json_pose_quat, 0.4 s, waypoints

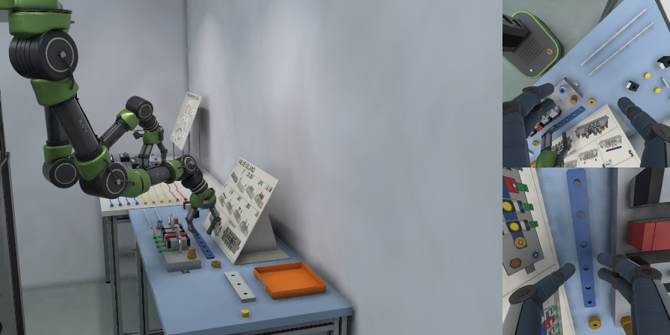R 528 112 856, -3 0 -100, -100 0 3, 29, tips 0 -23 145, 12 23 146, -12 22 146. L 401 360 1041, 0 0 -100, 71 71 0, 85, tips 0 52 145, 12 -51 147, -12 -51 147. Base. Camera 172 -1632 1453, 29 94 -21, 96 -29 0
{"right": {"position": [0.528, 0.112, 0.856], "rotation": [0.011, 0.707, -0.707, -0.012], "gripper": 0.029, "thumb": [0.000, -0.023, 0.145], "index": [0.012, 0.023, 0.146], "middle": [-0.012, 0.022, 0.146]}, "left": {"position": [0.401, 0.360, 1.041], "rotation": [0.001, 0.383, 0.924, 0.000], "gripper": 0.085, "thumb": [0.000, 0.052, 0.145], "index": [0.012, -0.051, 0.147], "middle": [-0.012, -0.051, 0.147]}, "base": [0.000, 0.000, 0.000]}

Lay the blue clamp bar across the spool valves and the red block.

{"right": {"position": [0.529, 0.114, 0.818], "thumb": [0.000, -0.024, 0.145], "index": [0.012, 0.022, 0.147], "middle": [-0.012, 0.023, 0.146]}, "left": {"position": [0.402, 0.360, 1.041], "gripper": 0.086}}
